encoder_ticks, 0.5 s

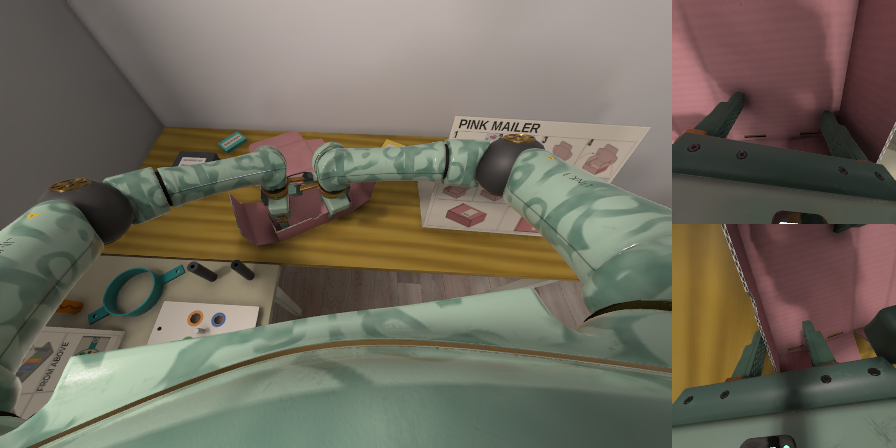R joints 70 19 -93 93 80 -88 -3, 463 -36 843, 21 7 -98, 93 30 22, 46. L joints 70 18 -96 75 94 -84 -4, 482 90 795, 0 0 -100, -100 0 0, 95. Torso joints 360. Base. Head -8 62. Camera 119 -9 1378, 47 -7 -88, -14 -99 0
2844,2267,993,3103,2954,1045,2011,46,2848,2257,958,2900,3113,1087,1998,95,360,0,0,2048,1956,2753

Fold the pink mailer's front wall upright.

2868,2180,1011,2905,3148,977,1900,45,2836,2250,957,2882,3107,1099,1981,95,360,0,0,2048,1956,2753
